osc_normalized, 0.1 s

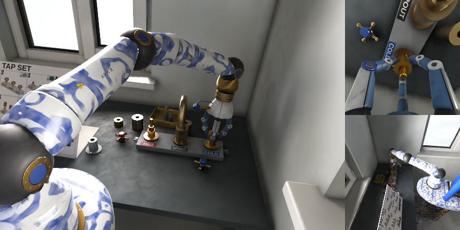R 620 -187 71, -6 6 -100, 99 14 -5, 31, tips 0 -22 146, 21 12 146, -20 12 146. Base. Camera -78 -299 564, 79 32 -52, 40 -91 6

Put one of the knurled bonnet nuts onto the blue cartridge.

[0.000, 0.000, 0.000, -0.002, 0.001, -0.320, 0.77, 0.000, -0.007, 0.001, 0.000, 0.000, 0.000, 0.000, 0.000, 0.000, 0.000, 0.000, 0.000]
